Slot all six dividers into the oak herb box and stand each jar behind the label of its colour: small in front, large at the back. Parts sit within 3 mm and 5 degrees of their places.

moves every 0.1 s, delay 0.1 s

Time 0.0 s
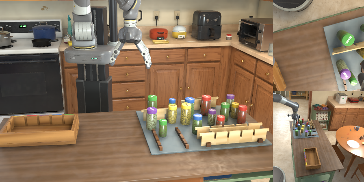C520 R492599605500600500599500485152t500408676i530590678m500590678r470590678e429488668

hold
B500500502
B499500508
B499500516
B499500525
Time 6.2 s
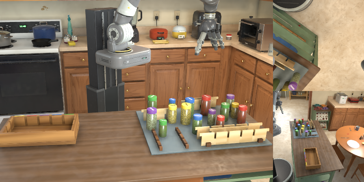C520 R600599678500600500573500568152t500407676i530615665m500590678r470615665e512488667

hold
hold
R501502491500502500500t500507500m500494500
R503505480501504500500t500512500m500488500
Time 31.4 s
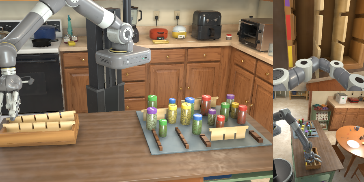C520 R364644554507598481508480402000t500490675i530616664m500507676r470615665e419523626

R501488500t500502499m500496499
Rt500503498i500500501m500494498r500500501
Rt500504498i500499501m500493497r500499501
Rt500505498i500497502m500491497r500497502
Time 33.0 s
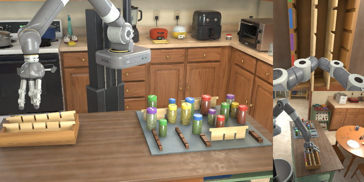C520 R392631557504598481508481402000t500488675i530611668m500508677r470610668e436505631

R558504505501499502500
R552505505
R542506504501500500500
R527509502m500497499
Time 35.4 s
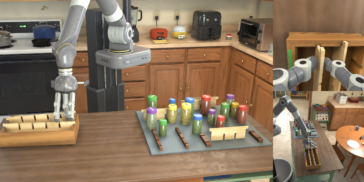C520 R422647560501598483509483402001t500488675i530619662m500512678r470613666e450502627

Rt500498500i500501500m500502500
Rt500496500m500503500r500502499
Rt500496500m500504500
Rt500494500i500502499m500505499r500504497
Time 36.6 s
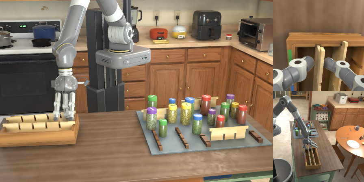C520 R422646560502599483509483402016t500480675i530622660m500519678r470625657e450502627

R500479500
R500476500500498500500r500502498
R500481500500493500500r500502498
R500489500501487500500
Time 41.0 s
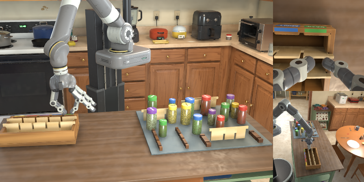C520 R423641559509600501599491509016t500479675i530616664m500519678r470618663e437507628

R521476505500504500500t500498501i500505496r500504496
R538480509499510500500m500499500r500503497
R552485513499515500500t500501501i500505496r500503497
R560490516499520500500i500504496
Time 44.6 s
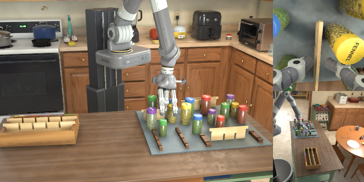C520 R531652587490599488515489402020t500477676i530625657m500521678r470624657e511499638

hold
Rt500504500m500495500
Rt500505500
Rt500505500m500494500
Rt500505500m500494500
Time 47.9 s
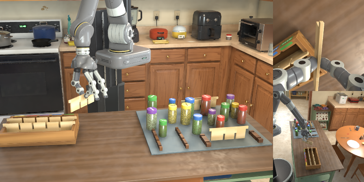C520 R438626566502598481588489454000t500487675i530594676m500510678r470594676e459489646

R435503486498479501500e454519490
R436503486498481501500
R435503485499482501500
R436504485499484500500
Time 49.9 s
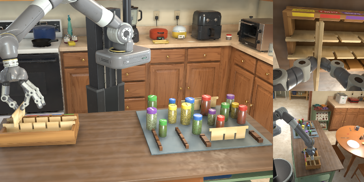C520 R373635551513597481599489512000t500487675i530594676m500510678r470594676e415519633

R500510501
R500508502
R500505502
R500503502
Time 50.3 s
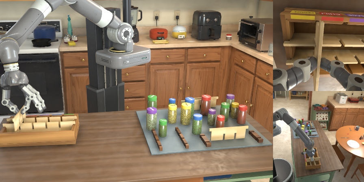C520 R372639551513597481599489512000t500487675i530594676m500510678r470594676e414522632

R500503501501500500500
R500504499503500500500
R500506498505500501500
R501509497504500501500
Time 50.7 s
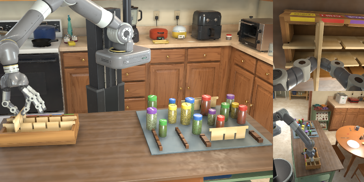C520 R372641551513598484599488511000t500487675i530594676m500510678r470594676e414523631

R501511497503500500500
R499513498502500498500
R499514499501499496500
R500512500500499495500
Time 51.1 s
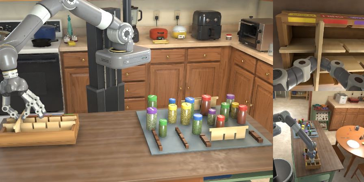C520 R372647550515598489598486511000t500487675i530594676m500510678r470594676e413528627

R500509500500500496500
R500506500
R501504500
hold
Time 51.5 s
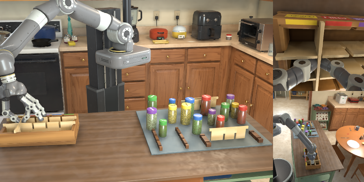C520 R372650550519598489598482511000t500487675i530594676m500510678r470594676e410533626

hold
Rt500510496m500483492
Rt500499500m500499500
Rt500498500m500501500
Rt500497500m500502500
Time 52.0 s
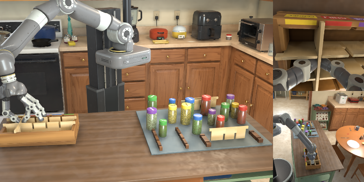C520 R372650550519598489598482511001t500487675i530594676m500511678r470594676e410533626

Rt500497500m500503500
Rt500492500i500509496m500509500r500509496
Rt500492500i500519490r500519490
Rt500495501i500518490m500506500r500520489
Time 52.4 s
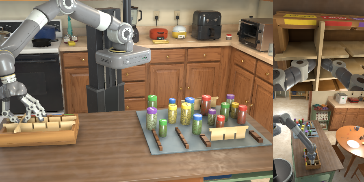C520 R373650550519597489598482511009t500482675i530596675m500515678r470596676e410533626

Ri500516490r500517488
Ri500513491r500512490
Ri500510492r500509492
Ri500506495
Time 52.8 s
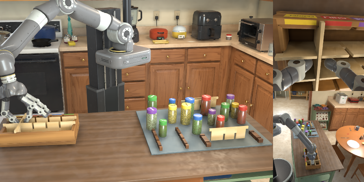C520 R372650550519597489598482511020t500477676i530618663m500520678r470618663e410533626

R500494500i500502498r500504497
R500486500i500505496
R505479500
R515476500500501500500
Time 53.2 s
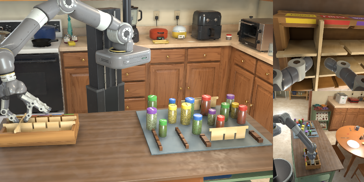C520 R372647550519597489598482511020t500477676i530621660m500520678r470625657e411531627

R531477498500503500500i500501499
R548480496501505500500
R559485495501507500500
R563490496501509500500
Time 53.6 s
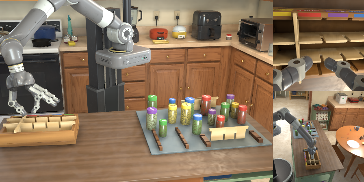C520 R385638549519598488598482507020t500477676i530625657m500520678r470625657e419520629

R564493496501510500500
R564495496502511500500
R565497496502512500500
R564498496501513500500
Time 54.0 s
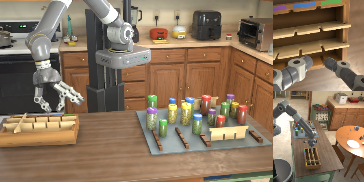C520 R414634547516598487598483491020t500477676i530625657m500520678r470625657e434507629

R564498496501514500500
R564498495502515500500
R565499495502516500500
R565499495502516500500
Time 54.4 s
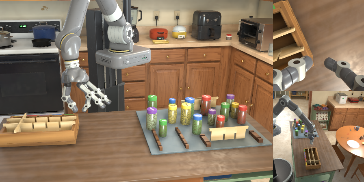C520 R442634546512598486594484469020t500477676i530625657m500520678r470625657e451501628

R564498496502517500500
R565498496502517499500
R565498495501517500500
R564498495501517500500
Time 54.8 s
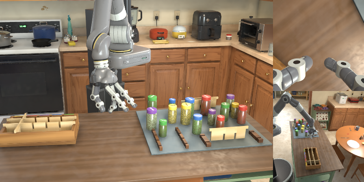C520 R472633544509599486582485445020t500477676i530625657m500520678r470625657e469498626

R565498495502517499500
R565499496502517499500
R564499496501516500500
R565499496501516499500
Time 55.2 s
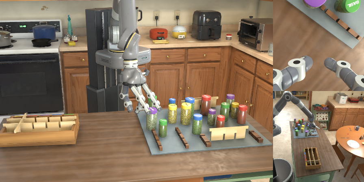C520 R500632542506599487564486425020t500477676i530625657m500520678r470625657e487499625

R565498495501516499500
R564499495501515499500
R564499495501514499500
R565499496501513499500
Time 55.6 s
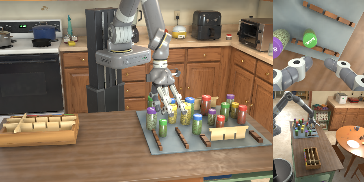C520 R529632540503599488544487411020t500477676i530625657m500520678r470625657e504505625

R565499495500511499500
R564499495500510499500
R562500496500510499500
R559502496500508499500
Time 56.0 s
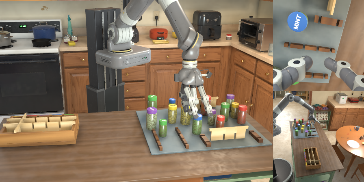C520 R558631538502599489526489404020t500477676i530625657m500520678r470625657e520514624

R549503496500505499500
R537503497500503499500
R524503498499502499500
R514504499499501499500
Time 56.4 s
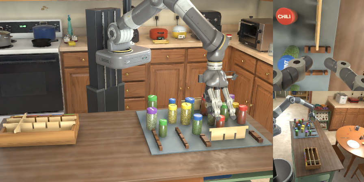C520 R580632537501599489517489402020t500477676i530625657m500520678r470625657e532526622

R506503499
R502501499
R500500500
hold
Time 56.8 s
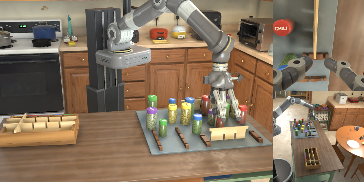C520 R584634536502599489516489402020t500477676i530625657m500520678r470625657e534529622

hold
R499507500
R499515500
R500524500
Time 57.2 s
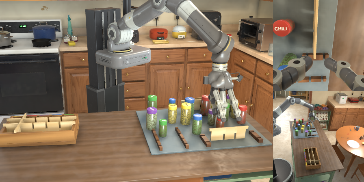C520 R584635537502599489516488402020t500477676i530625657m500520678r470625657e534529622

R500529499
R500530500
R500525500
R500517500
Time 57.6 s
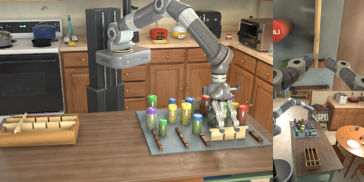C520 R584647536502599489516489402020t500477676i530625657m500520678r470625657e536535620

R500510500
R499505500
hold
R500500500
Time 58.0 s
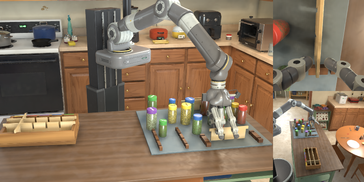C520 R584652536502599489516489402020t500477676i530625657m500520678r470625657e536538618

hold
Rt500505500m500495500
Rt500506500
Rt500506500m500495500
Rt500506500m500494500
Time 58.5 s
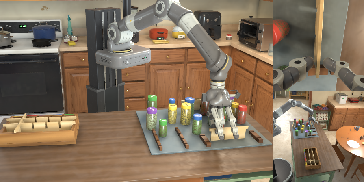C520 R584652536502599489516488402014t500480676i530625657m500517678r470625657e536538618

Rt500506500m500494500
Rt500506500m500494500
Rt500503500m500498500
Rt500508496i500497502m500487494r500497503
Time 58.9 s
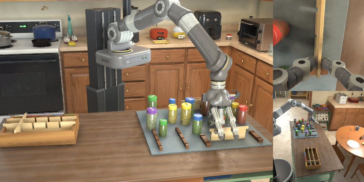C520 R584652536502599489516488402003t500486677i530625657m500512679r470625657e536538618

Rt500515492i500494505m500475487r500493506
Rt500521489i500493506m500467481r500493506
R500498500i500492506r500492506
R500490500t500520490i500492506r500492506
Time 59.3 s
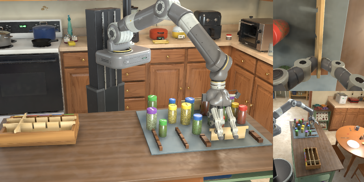C520 R584652536502599489516488402000t500488675i530620661m500511678r470619662e536538618

R499480500i500492506m500468482r500492506
R495468500i500492505r500492505
R489460500500499500500i500492505r500492505
R472459500501497500500i500492505r500492505
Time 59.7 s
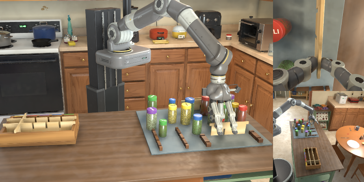C520 R583644536502599488516488402000t500488675i530610668m500511678r470610668e535533620

R455464500501495500500i500492505r500492505
R443473499501493500500i500492504r500493504
R437482499501490500500
R434489499501488500500
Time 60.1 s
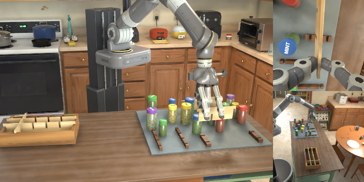C520 R566628536503599489523488403000t500488675i530600674m500511678r470601674e523517623

R434493499501487499500i500496501r500498501
R433496499501486499500
R433498499501485500500
R433498499501484500500
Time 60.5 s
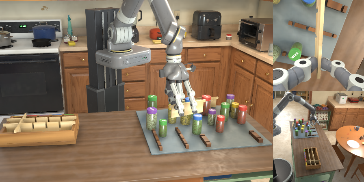C520 R536625535507599490542488410000t500488675i530595676m500511678r470598675e505506623

R433498499501483500500
R433498499501482499500
R434498498501481499500
R434498498501481500500
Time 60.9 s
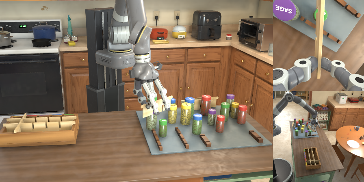C520 R506624535510599493564488424000t500488675i530594676m500511678r470598675e488502622

R434498499501481500500
R433499499502481499500
R433499499502481499500
R433499498501481500500
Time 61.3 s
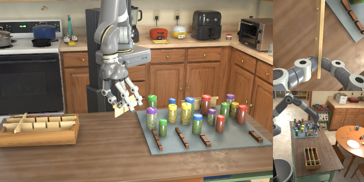C520 R477623534512599498584488447000t500488675i530594676m500511678r470598675e471503620

R435498498501482500500
R435498499501483500500
R434499499501484500500
R433499499501484500500
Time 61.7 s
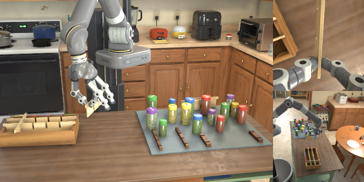C520 R447623533513599503595488472000t500488675i530594676m500511678r470598675e457508617

R434500499501485501500
R434502499501487501500
R435504498500488500500
R438507499500490500500
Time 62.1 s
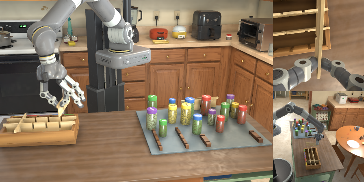C520 R417623533512599507599488495000t500488675i530594676m500511678r470598675e443518613

R443511500500493501500
R457514499500495501500
R471516499500497501500
R485514499
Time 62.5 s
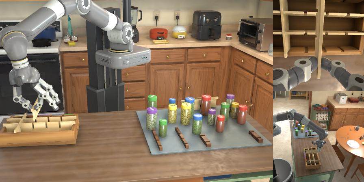C520 R393627532511599509599488507000t500488675i530594676m500511678r470598675e431532610

R495510500
R499504500
hold
hold
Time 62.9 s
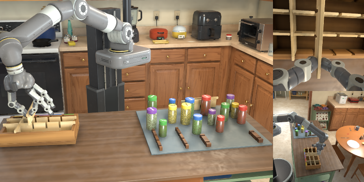C520 R389632532511599509599489508000t500488675i530594676m500511678r470598675e428537608

R500505501501500500500
R499509501501500499500
R499512501
R499512501
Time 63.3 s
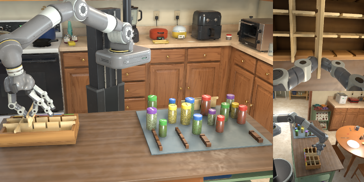C520 R388634532511599510599488508000t500488675i530594676m500511678r470598675e428539608

R501511500
R501510499
R501508499
R500505498
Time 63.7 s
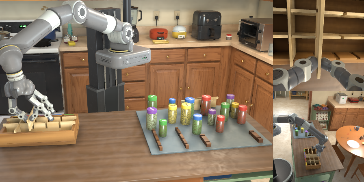C520 R388639532511599510599488508000t500488675i530594676m500511678r470598675e427541607

R500503498499500500500
R500503500498500500500
R500503501497500500500
R500503502496500500500
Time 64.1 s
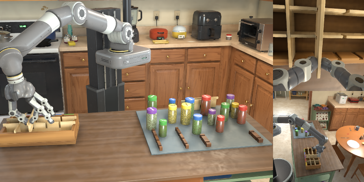C520 R388641532512599509599488508000t500488675i530594676m500511678r470598675e427541607

R500506503496500500500
R500510503497500499500
R499512502498500497500
R499514501500500496500
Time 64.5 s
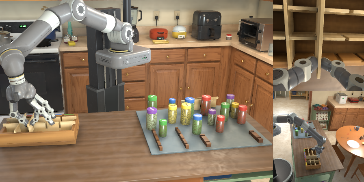C520 R388644533512599504599487509000t500488675i530594676m500511678r470598675e425538609

R499512500500500496500
R500510500500500496500
R500506501
R500504501
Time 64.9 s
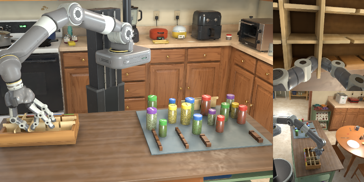C520 R388649533518598503598482509000t500488675i530594676m500511678r470598675e422544609

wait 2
Rt500510495m500483492
Rt500499500m500499500
Rt500498500m500501500
Rt500498500m500502500
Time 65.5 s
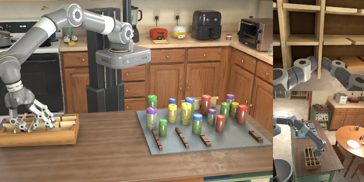C520 R388650533519598503598481509002t500487676i530594676m500512678r470598675e422545609

Rt500497500m500503500
Rt500492500i500509496m500507500r500508496
Rt500492500i500519490m500508500r500516491
Ri500518490m500505500r500516490
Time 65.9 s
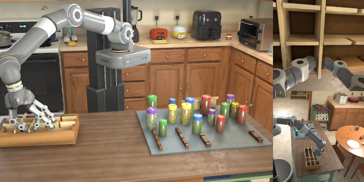C520 R388651533519598503598481509011t500482676i530598674m500517678r470602674e422545609

Ri500516490r500511492
Ri500513491r500505496
Ri500511492r500513489
Ri500507494
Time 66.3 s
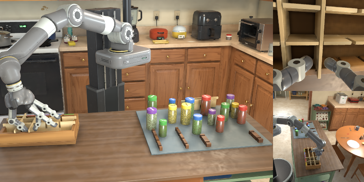C520 R388650533519598503598481509019t500477676i530620661m500520678r470612667e422545609

R501495500
R501486500r500507493
R506478502i500503497r500505496
R515474507500501500500i500504496r500503497
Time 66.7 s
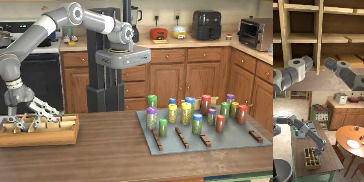C520 R388646533519598503598481509020t500477676i530622660m500520678r470621660e422543609

R528476513500503500500r500504496
R541481518500504500500r500502498
R550486522500505500500r500501499
R556490524500507500500
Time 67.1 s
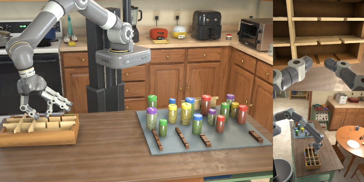C520 R402637539518598502598482504020t500477676i530622660m500520678r470625657e428526615

R560492526500509500500e533459519
R561495527500510500500
R562497527500511500500
R561498527500512500500
